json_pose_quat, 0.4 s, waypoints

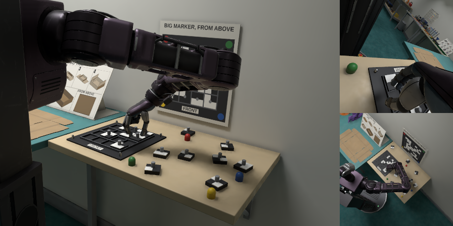R 364 -168 66, -1 1 -100, -34 94 1, 24, tips 13 21 105, 19 58 106, 5 57 105, -8 35 54, -18 33 50. Base. Camera -483 -465 404, 94 21 -28, 23 -97 6
{"arm": {"position": [0.364, -0.168, 0.066], "rotation": [0.002, 0.172, -0.985, -0.005], "gripper": 0.024, "thumb": [0.013, 0.021, 0.105], "index": [0.019, 0.058, 0.106], "middle": [0.005, 0.057, 0.105], "ring": [-0.008, 0.035, 0.054], "little": [-0.018, 0.033, 0.050]}, "base": [0.000, 0.000, 0.000]}

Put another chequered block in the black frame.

{"arm": {"position": [0.295, -0.309, 0.066], "rotation": [0.004, 0.090, -0.996, -0.003], "index": [0.019, 0.057, 0.106], "ring": [-0.008, 0.034, 0.055], "little": [-0.018, 0.032, 0.050]}}
